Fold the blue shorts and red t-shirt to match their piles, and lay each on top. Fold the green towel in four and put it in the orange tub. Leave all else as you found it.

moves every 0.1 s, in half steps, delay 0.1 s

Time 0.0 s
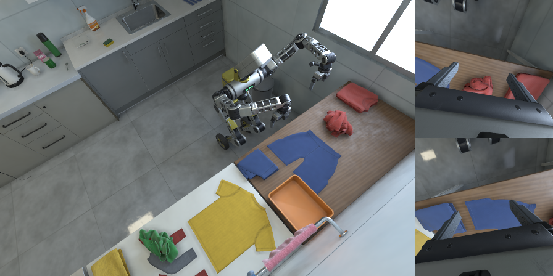C559 R577791439500600500583500556110e506747435 L652781505500600500583500556110e632739573

hold
B503500500
B512500500
B524500500
B537500500
B547500500
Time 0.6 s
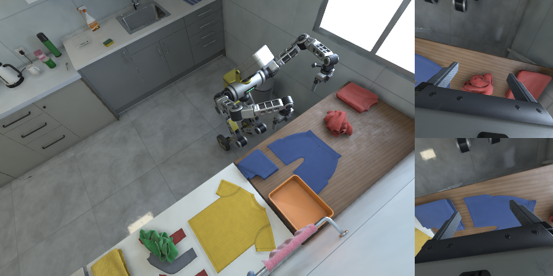C559 R581791433500600500583500556110e509747431 L656781499500600500583500556110e634740569

B555500500
B560500500
B563500500
B564500500
B563500500
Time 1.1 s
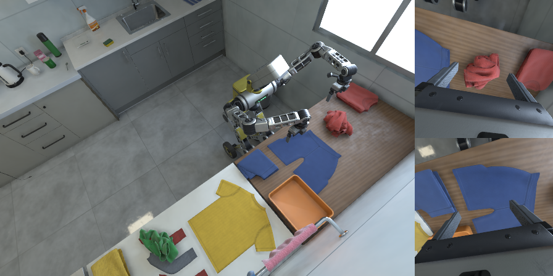C559 R599791407500600500583500556110e525747406 L673781473500600500583500556110e651740544

B560500500
B554500500
B545500500
B535500500
B524500500
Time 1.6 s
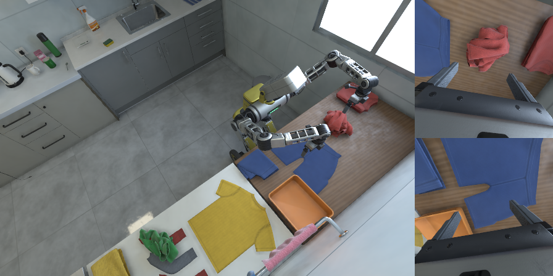C559 R614791384500600500583500556110e542747381 L689782450500600500583500556110e668739519

B513500500
hold
hold
hold
hold
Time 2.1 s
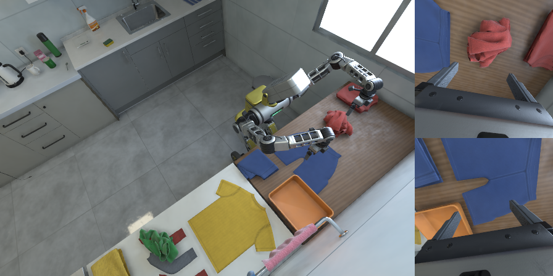C559 R617791379500600500583500556110e546747375 L692781445500600500583500556110e672739513

hold
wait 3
L503498503497500500500
L504496507494498500500
L507494510494496500500
L508492511493496501500e496502518
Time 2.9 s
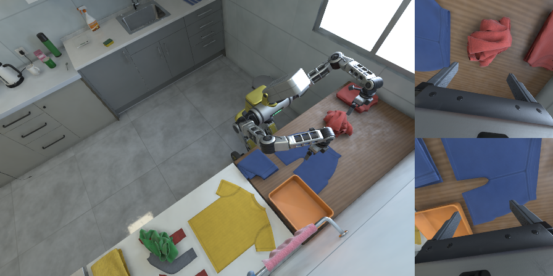C559 R618791379500600500583500556110e546747375 L693781446500600497583502556110e672740514

L510490513490496501500e494504525
L511488517487496501500e494508531
L513488518484496501500e496514535
L513488518482494501500e497518537
L513488518482494501500e497522540
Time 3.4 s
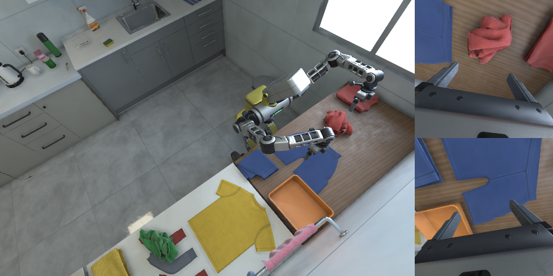C559 R618791379500600500583500556110e546747375 L696778450499599486580510559110e671742522

L513488518480496503500e497526540
L511490520477496503500e497530540
L511490517476498504500e497536540
L510490513475498506500e500540537
L507492507473500504500e501542533
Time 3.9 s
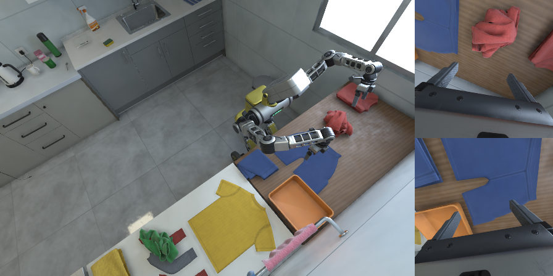C559 R618791379500600500583500556110e546747375 L699775455497594465578525558110e670750532

L503494503470502504500e503548531
L501492499469504506500
L499490490469506506500e508556517
L494490483469508506500e508550508
L490486476470510504500e511554503
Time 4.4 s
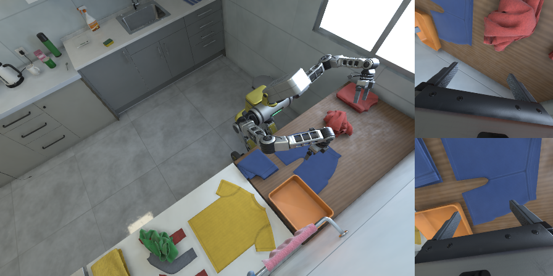C559 R618791379500600500583500556110e546747375 L700773454491580440577544546110e672764540

L486484469469512503500e518552490
L482482462469516503500e521554484
L477484458470520501500e523548475
L475490452476522499500e524546465
Re500498500 L473500448482526496500e527540453
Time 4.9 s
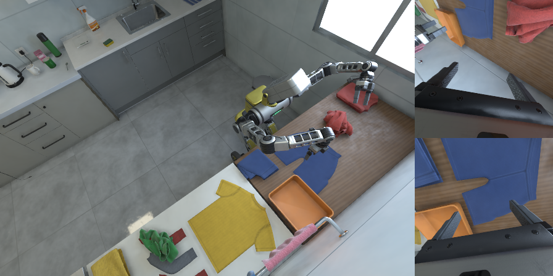C559 R618791379500600500583500556110e546747375 L696769446480561424581555523110e676778537

L472510441487532493500e530532445
L469524438493536487500e530524436
L467538436500540483500e527512434
L466544438504540479500e524500431
L462546442508542475500e520494429
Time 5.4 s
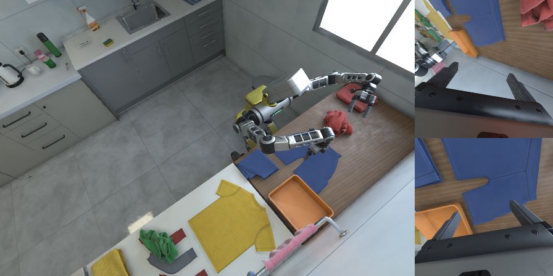C559 R618791379500600500583500556110e546747375 L687773430462557427587548492110e684786521

L460546446510542473500e516488434
L462540451511540472500e513480434
Re500502500 L465536456511540469500e507472436
L466530463511540469500e503466441
L472526469513538470500e499460445
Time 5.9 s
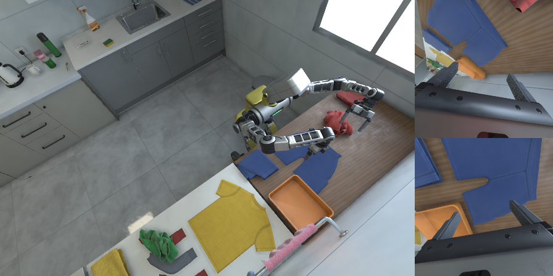C559 R618791379500600500583500556110e546747375 L676786415455576453587525457110e688782502

L476522476514534469500e496458448
L483518480513532467500e493456453
L489514483514530469500e490456459
L494510489516528470500e487454462
L499506493514524472500e486454469
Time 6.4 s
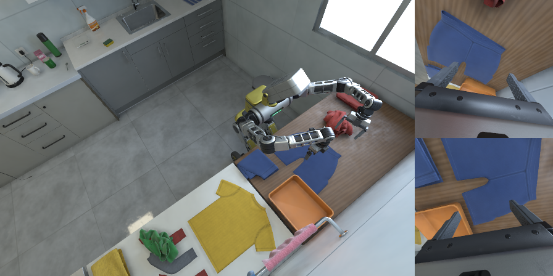C559 R618791379500600500583500556110e546747375 L671791409468592477574509433110e686770489

L503502497513522473500e484458476
L507498499511520475500e484462479
L510496501513516476500e484464482
L510494501511512480500e484466484
L510494501510510482500e486472486
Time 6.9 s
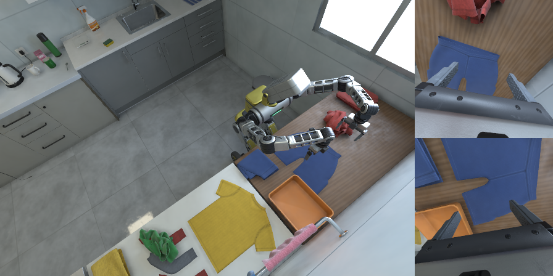C559 R618791379500600500583500556110e546747375 L672791408486599491562502422110e682759481

L508494503508510486500e487476490
L508494503506508489500e490480493
L506494503504504490500e493486496
L504496501504502493500
hold
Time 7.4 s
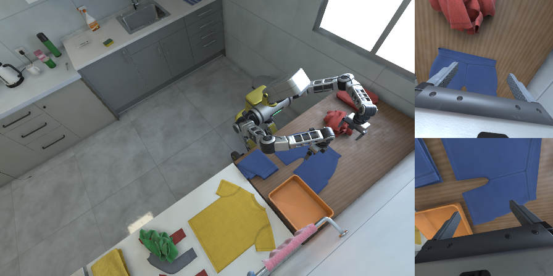C559 R618791379500600500583500556110e546747375 L675789409500600499556500417110e679753479

hold
hold
R501506490500508500497 L500506497500500500497
R503512480500514500493 L500514494500500500493
R504516473500518500500 L499518493
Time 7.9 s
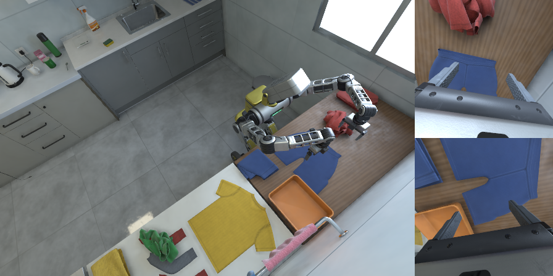C559 R618792377500600500585500553103e546747375 L675790409500600500556500417103e679753478

R506516469500522500495 L499520493500500500495
R506516466500524500500 L499522490
R507518462500526500494 L499524490500500500494
R507518459500528500500 L497526489
R507520459500530500494 L499528487499500501494
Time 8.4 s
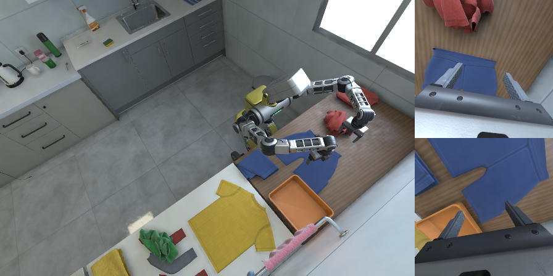C559 R619796369500600500593500536092e548750374 L675795407500600500556500417092e679755477

R507522456500532500500 L499530487
R508522455499532499493 L500528489500500500493e499504493
R508524455499534499500 L499530487
R507524453500534500493 L499530487500500500493
R508524455500534500500 L497534486
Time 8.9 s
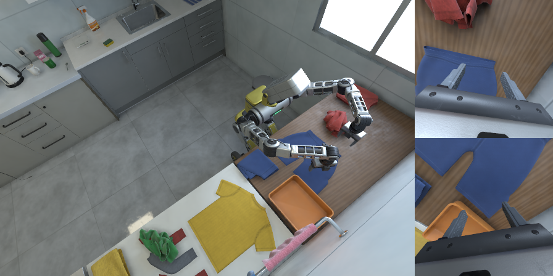C559 R621802357500600500600500506079e551754374 L674803403500600500556500417079e679758474

R507526456499536501494 L499532484500500500494
R506526458499536501500 L497532486
R507526459499536499493 L499532487500500500493
R507526462499536499500 L499534487
R506526466500534500494 L500532486500500500494
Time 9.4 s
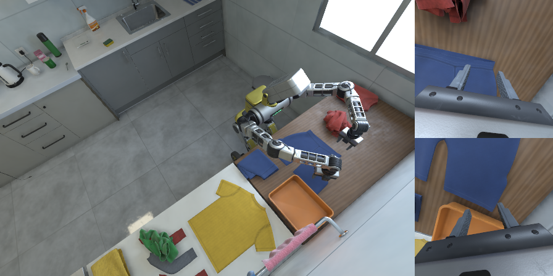C559 R623809345500600500596500473059e557760374 L674812399500600500556500417059e680761471

R506526469500534500500 L499532487
R504526473499534499494 L497530486499500499494
R504526479499532499500 L499528487
R503526480500530500495 L499528487499500501495e497506489
R503528486500528500500 L497528489
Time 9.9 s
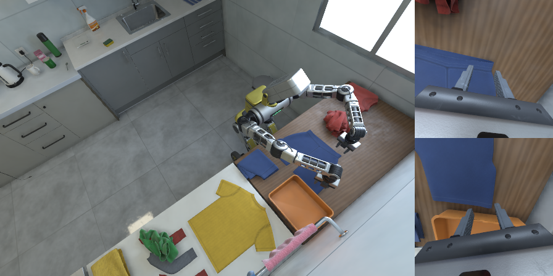C559 R624817337500600500581500441042e564767376 L673821395500600500556500417042e679765468

R501530490500528500496 L499526490500500500496
R501532490499526501500 L499522490
R503534492499522501496 L499520490500500500496
R501534493500520500500 L500518492
R501530493500518500500 L499516493
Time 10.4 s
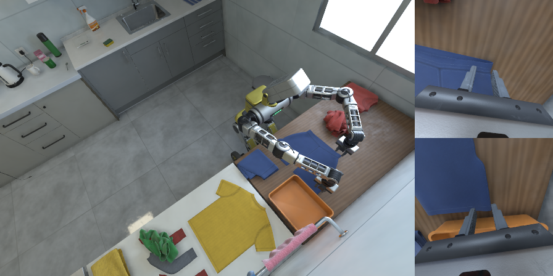C559 R625825334500600500565500424034e568773378 L673827393499600500556500417034e678768465

R503524494500516500500 L499514493
R501518496500512500500 L499512496
R500512497499506499500
R500504500499502499497 L500502500500500500497
R500498500500500500497 L500500500500500500497
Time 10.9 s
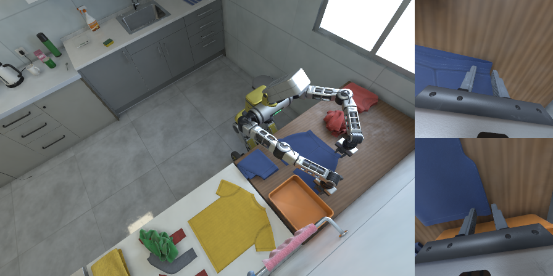C559 R625830333500600500556500417034e569777379 L672830391500600500556500417034e678769463

hold
hold
hold
R499502501
R499510501 L501508499
